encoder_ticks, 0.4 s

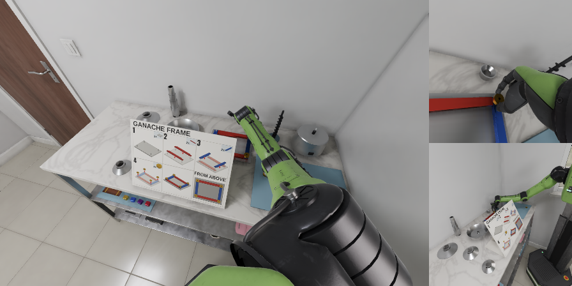R joints 27 39 58 -76 69, 502 -597 42, 0 0 -100, 9 -100 0, 8, tips 7 31 125, 23 64 125, 7 45 70, -10 42 62. Torso joints 797. Base. Head -38 48. Camera 112 -49 690, 53 -41 -74, -62 -79 0
2354,2492,2705,1184,2837,8,7,31,125,23,64,125,7,45,70,-10,42,62,797,0,0,2048,1616,2595

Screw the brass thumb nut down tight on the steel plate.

2354,2492,2704,1184,2837,0,20,43,121,17,54,121,7,45,70,-10,42,61,797,0,0,2048,1616,2595
